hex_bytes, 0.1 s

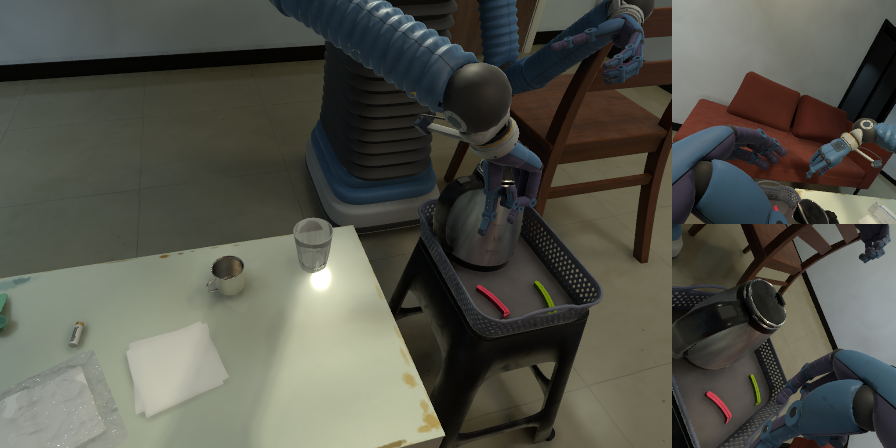R 279 481 561, 7 97 -25, 85 7 53, 30, tips 16 10 144, 15 74 142, 6 35 78, -9 31 70. L 479 330 873, -87 34 -36, -35 9 93, 116, tips 15 27 139, 23 -111 142, 6 -111 142, -11 -111 137. Camera 742, 2 66 75, 100 -4 0

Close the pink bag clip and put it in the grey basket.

8017FA800800800800C19800800800800800800800800800800800800800800801800800800000800800800800800800800800800800800800
